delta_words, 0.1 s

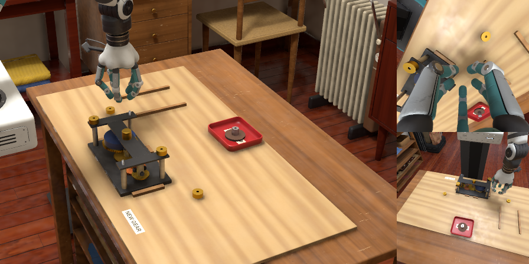R -200 861 1583, 0 100 -1, 97 0 22, 38, tips 0 -27 147, 26 -9 147, 16 22 146, -16 22 146, -25 -9 146. Base. Camera 1748, 1 53 85, 100 -1 0

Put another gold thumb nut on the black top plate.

R left 23 down 17 away 47 ccw 25 tipleft 1 close 1i500500500m500500500r500500500l500500500 B500500500
